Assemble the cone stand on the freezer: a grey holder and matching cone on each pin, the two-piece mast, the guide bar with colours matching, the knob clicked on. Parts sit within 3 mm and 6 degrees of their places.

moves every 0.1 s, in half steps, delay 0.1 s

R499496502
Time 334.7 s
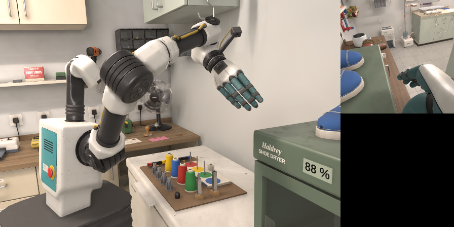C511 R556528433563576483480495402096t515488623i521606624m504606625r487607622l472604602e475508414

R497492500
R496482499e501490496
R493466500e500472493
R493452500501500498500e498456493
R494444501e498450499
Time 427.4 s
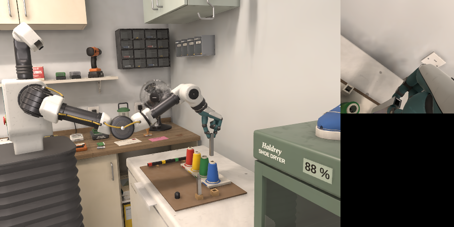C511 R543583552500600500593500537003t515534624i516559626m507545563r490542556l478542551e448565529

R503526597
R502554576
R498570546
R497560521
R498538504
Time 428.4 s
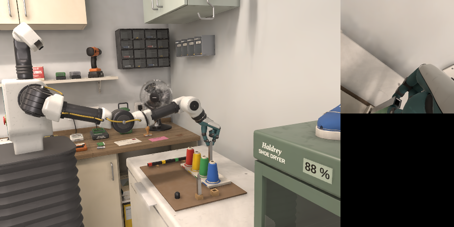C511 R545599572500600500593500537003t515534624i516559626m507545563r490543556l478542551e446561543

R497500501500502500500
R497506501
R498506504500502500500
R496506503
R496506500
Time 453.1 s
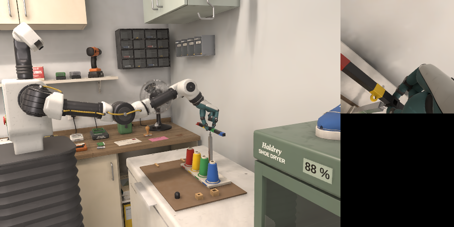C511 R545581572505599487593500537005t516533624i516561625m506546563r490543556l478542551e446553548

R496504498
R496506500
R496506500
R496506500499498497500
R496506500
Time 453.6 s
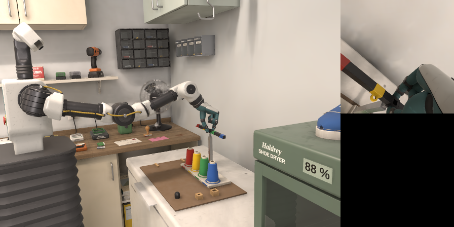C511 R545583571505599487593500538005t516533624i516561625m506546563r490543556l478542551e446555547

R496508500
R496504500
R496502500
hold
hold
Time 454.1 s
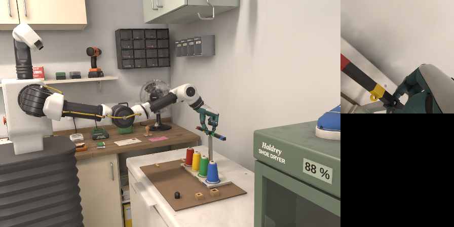C511 R545586571506599487592499538005t516533624i516561625m506546563r490543556l478542551e446557547

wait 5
R495502502501500498500
R493506501502500496500
R494510499
R496508500
hold
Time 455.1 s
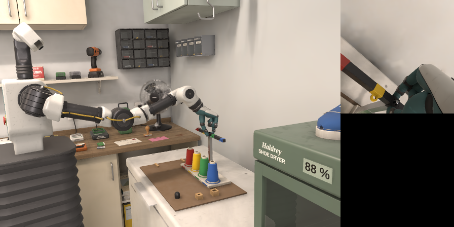C511 R545587571508599488592497538005t516533624i516561625m506546563r490543556l478542551e445560546

hold
hold
Rt501513496i501488496
R496498500t500504499i500496499
Rt500499500i500501500
Rt500497500i500503500
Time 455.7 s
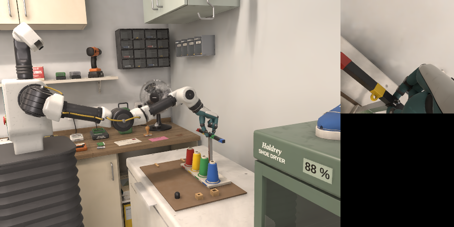C511 R544588571508599488592498538005t516533624i515561625m506546563r490543556l478542551e445560546

Rt500495500i500505500
Rt500493500i500506500m500498504r500498503l501499504
Rt499495500m500497505r500499503l500499503
Rm500500506r500498506l501498506
Rm500500506r500499504l500499503
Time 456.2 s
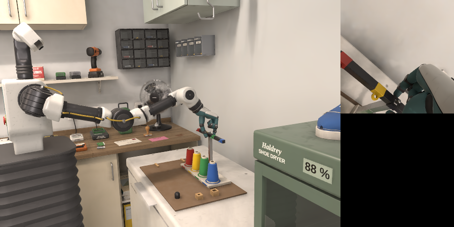C511 R544589571508599488592498538015t516526624i516568626m507544566r490542558l478541553e445561546

Ri499500500m500500506
R497496501m500500502r500500502l500500502
Rm500500502r500500502
Rm500500502r500500502
Rr500500502l501500502
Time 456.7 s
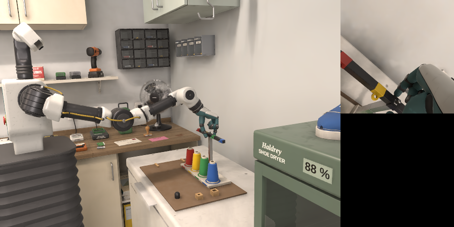C511 R545589571508599488592498538016t515525624i515569626m507544572r490541563l478539558e445560546

R496482500t500498500i500502500
R496458500
R489442490499494497500t500495500i500504500r500499501
R477446474497482496500
R465474457496472494500
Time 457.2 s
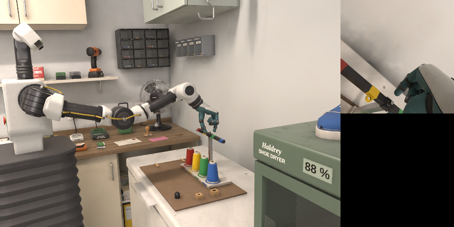C511 R544582571509599488592497540019t515523624i515571626m507543574r490541565l479539559e445559546

R459506446496466494500
R455534441494462493500
R455542441494460493500
R454544443496460494500
R454540443496460494500
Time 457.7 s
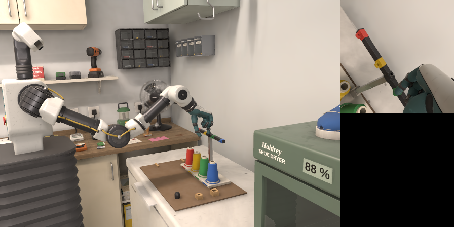C511 R535585557519597487575494565023t515520624i515573626m507543574r490540566l479539559e442577531

R454542443496460494500
R454542443494460493500
R456542442496462494500
R456542442496462494500
R456542442496462494500i500501500
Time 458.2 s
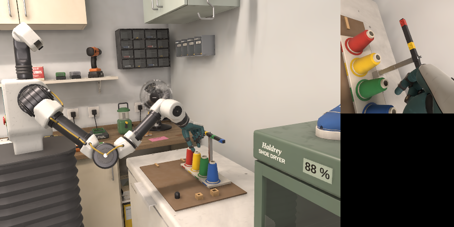C511 R524596543529595492548493588023t515520624i515573626m507543574r490540566l479539559e434588504

R455542441496460494500
R456540442496460494500
R456540442497462492500
R456542442497462492500
R456540442496462494500
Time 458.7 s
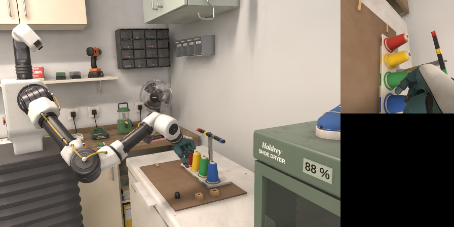C511 R514607528537593499514495599024t515520624i515574626m507543574r490540566l479539559e425584474

R456540442496462494500
R457540445496462494500
R464540454496468494500t500499500
R477542469497478496500
R487534485498490499500
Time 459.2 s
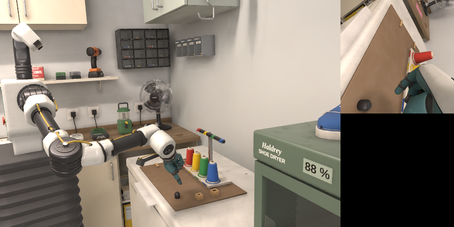C511 R503619513542591509481499598024t515520624i515574626m507543574r490540566l479539559e418568454

hold
hold
hold
hold
hold
R499498502
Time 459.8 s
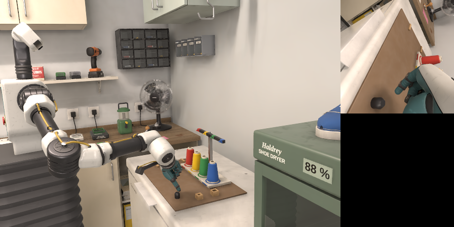C511 R502623511541590510477500597025t515519624i515574626m507543574r490540566l479539559e417569454

R501498503
hold
hold
hold
R496508503t500501500i500499500
R496522503500498500500
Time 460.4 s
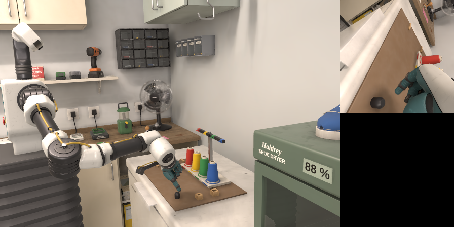C511 R502624512541590510477500597025t515519624i515574626m507543574r490540566l479539559e417570455

R497530501t500505500i500494499m500500499r500500499
R499528502i500496500m499500500r500501500
R499524502i500496499
R497518501t500508499i501491499m500500498r500500498l500500498
R497510501t500504500i500495500m500500501r500499500l500499500
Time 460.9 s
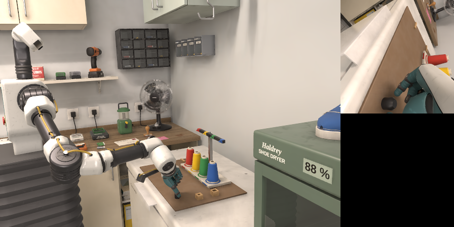C511 R502631512541591511476499597017t515524624i515569625m506543574r490541566l479539559e416576458

R497504501t500503500r500500501
Rt500502501i500498501l500500501
Rt500503500i500496500
R499496502t500504500i500495500
Rt500502499i500497499
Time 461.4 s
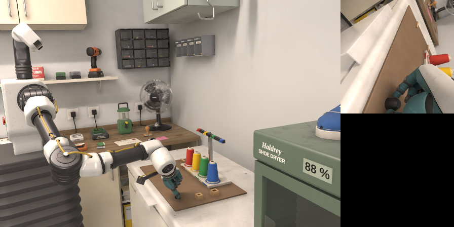C511 R502632512541590511476500597009t515529625i515564626m506543575r490540566l478539559e416577459

Rt500508498i501492498m500500498r500500498l501500499
Rt501514496i502486495m500500497r500500497l501500497
Rt502518495i503483494m500500497
R498486504m500500497r500500497l501500497
R500466504m500500497r500500497l501501497
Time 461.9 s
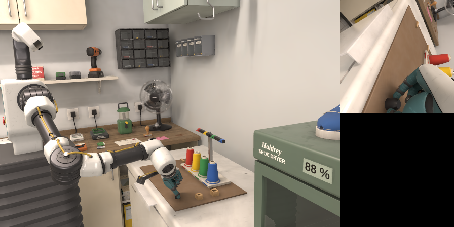C511 R502632512541591511476500597007t515530624i516561625m506543572r490540564l479539557e416577459

R509444518500502500500m500500497
R524430538500506500500m500500497r500500497l500500498
R535428556500506500500m500500497l500500498
R544434567500508500500m500500497r500501497l500500498
R548438573500508500500
